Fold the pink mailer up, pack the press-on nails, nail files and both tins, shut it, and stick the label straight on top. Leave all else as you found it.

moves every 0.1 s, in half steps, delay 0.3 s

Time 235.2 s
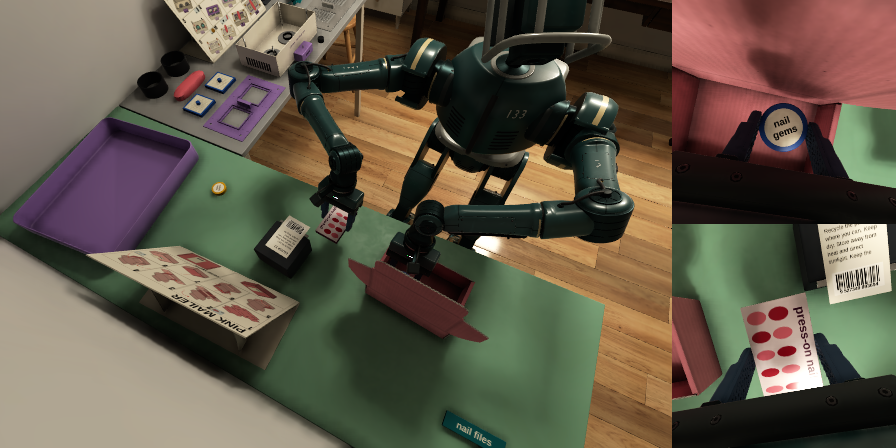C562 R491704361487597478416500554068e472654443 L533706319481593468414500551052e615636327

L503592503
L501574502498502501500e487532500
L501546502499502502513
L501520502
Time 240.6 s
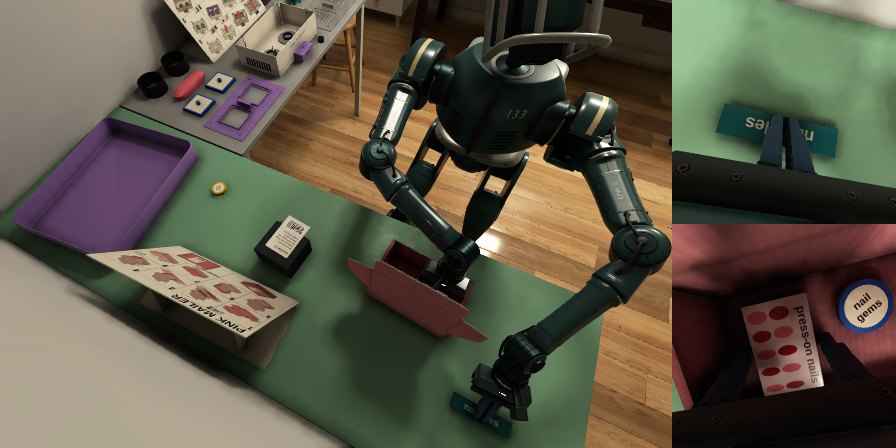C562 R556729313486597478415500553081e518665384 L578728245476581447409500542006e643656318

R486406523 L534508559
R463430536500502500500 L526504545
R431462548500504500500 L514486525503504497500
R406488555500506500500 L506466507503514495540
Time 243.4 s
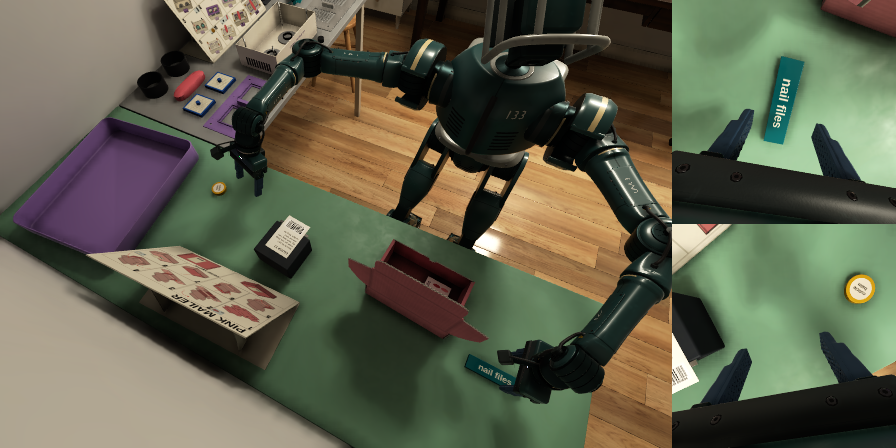C562 R423704395478595479432500573081e472657472 L592713267487599506546500589069e648650318

R428536538
R451528525
R476516511
hold
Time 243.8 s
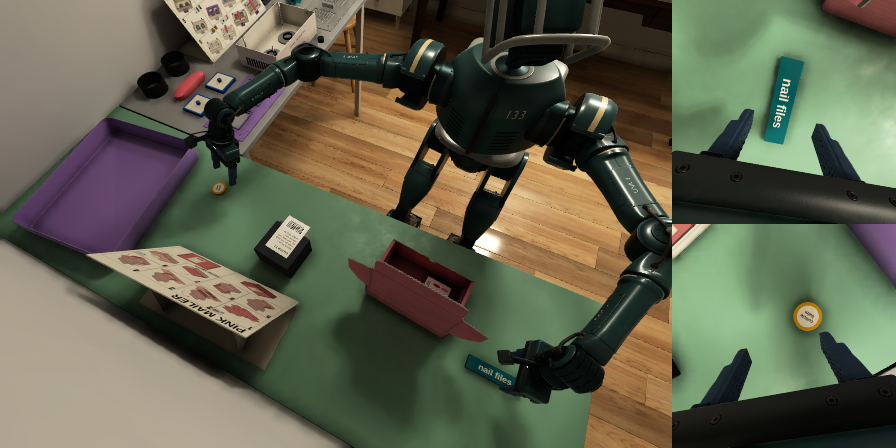C562 R402710408478595480433500575081e471658469 L592713267487599506546500589069e648650318

hold
hold
R491522498 L494522500500502500500
R480544497 L489546499500504500500
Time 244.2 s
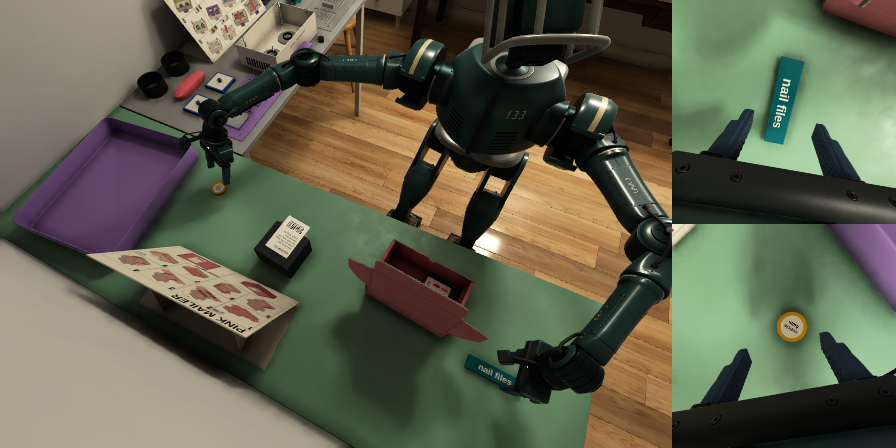C562 R398713410477595480433500574081e471660465 L592713267487599506546500589069e648650318

R475562495498500501500 L487566500499504498500
R475568495 L488570502500504500500e478526496
R484556494 L492558502500502500500
R492538494 L496538501
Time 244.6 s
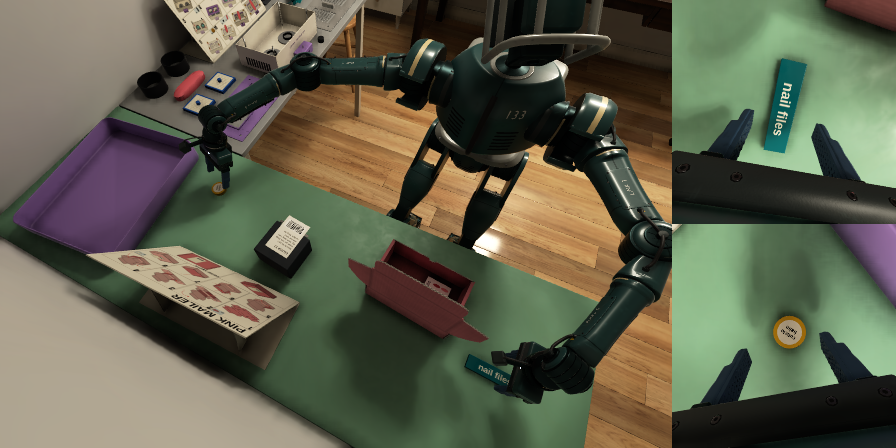C562 R395719410477595480433500575081e471661463 L591719267488599507547500588069e647652318

R498518499 L498518501
hold
hold
R500500500501502502460 L500500500500500500460
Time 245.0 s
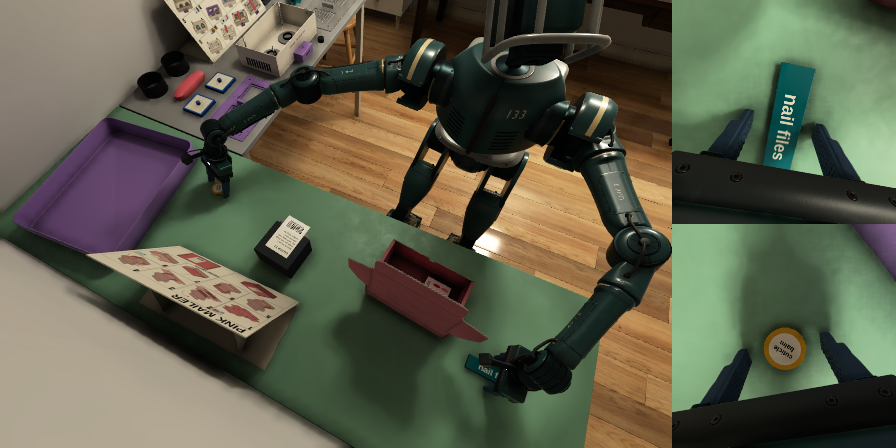C562 R392730409477595479433500574081e471666455 L589730267488599507548500588069e643657318

R500500500501500502460 L500500500500500500460
R500500500500500500463 L500500500500500500460
hold
hold
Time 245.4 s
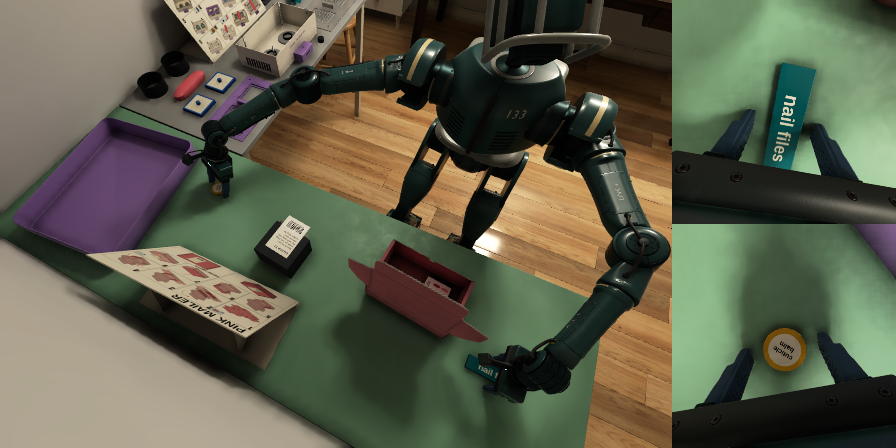C562 R392730409476595479434500575071e471666455 L589730267488599506548500588061e643658318

hold
hold
hold
hold
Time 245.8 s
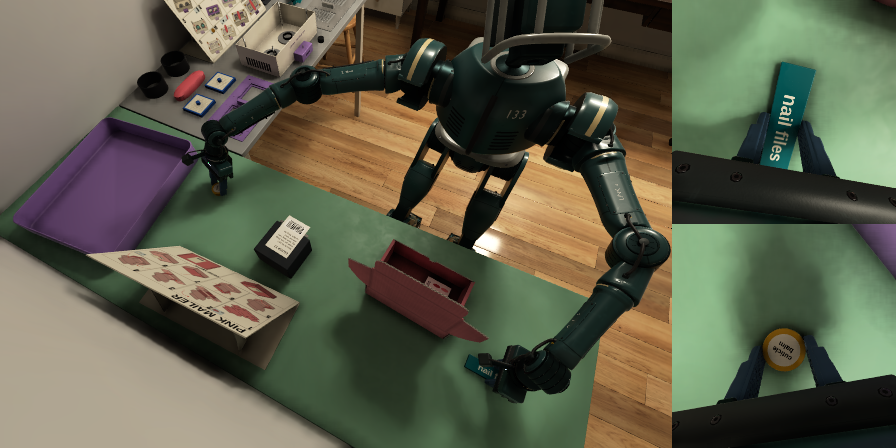C562 R392730409476595479434500575046e471666455 L589730267488599506548500588034e643658318

R500500500500500500490 L500500500500500500490
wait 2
R500496500 L500496500
R501474502 L502474499
R503452503 L502450499
R506442505 L502440499
R504446505 L502446499
R502466501 L502468499
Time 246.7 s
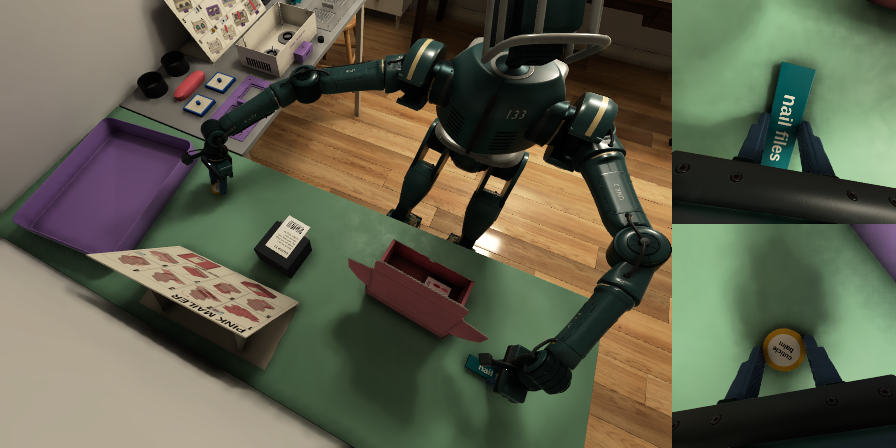C562 R392728409476595479434500575046e471665456 L589728267488599506548500588033e644656318

L502488499
R500500500 L500500500
hold
R502498499
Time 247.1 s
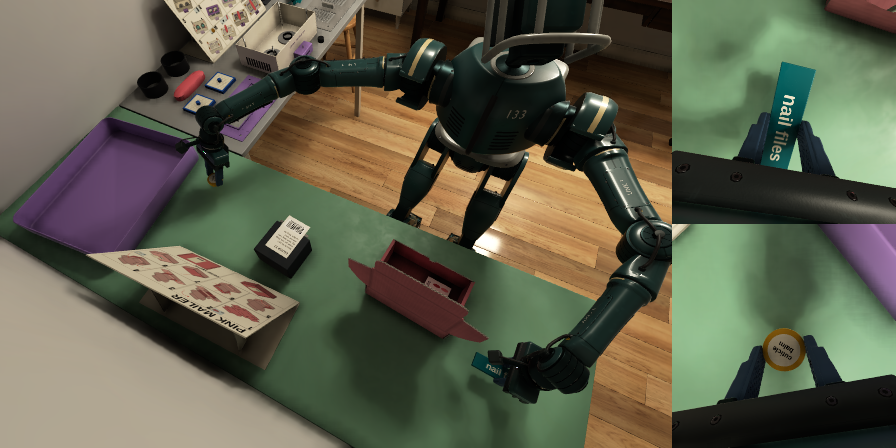C562 R393717410476595479434500575046e470661459 L589717267488599506548500588033e645652318

R515486494 L500500500
R533468484
R557448473
R578438462501498498500
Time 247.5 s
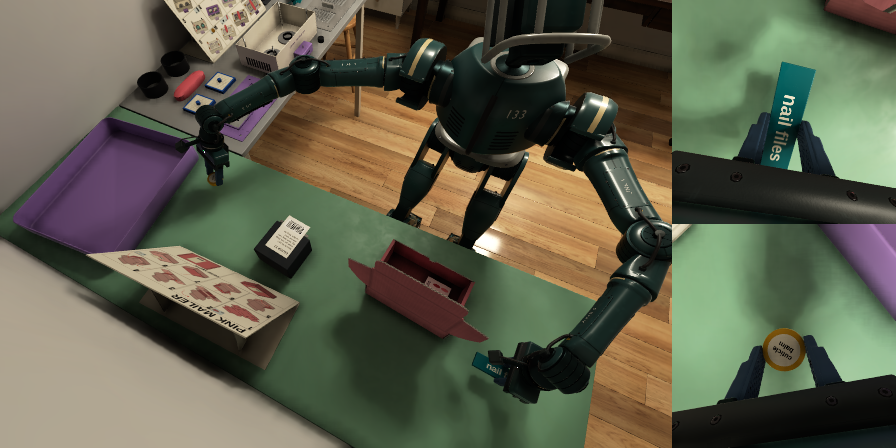C562 R393717410476595479434500575046e470661460 L589717267488599507548500588033e645652318

R593452456503496497500
R604474450503494497500e504488520
R610490449503494495500e501492510
R612498448503494495500e499496498
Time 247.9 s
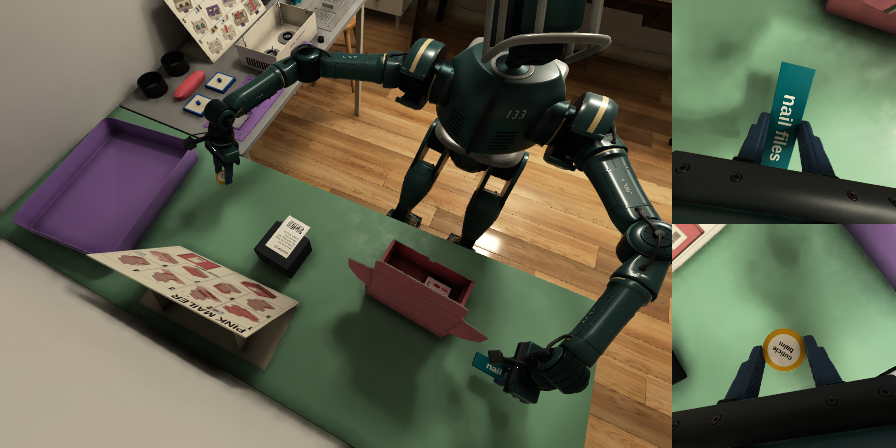C562 R407706403476595479433499574046e471658467 L589717267488599507548500588033e645652318

R613502445503494495500e498494488
R615502445505492494500
R615502445505492496500
R613502445503492497500
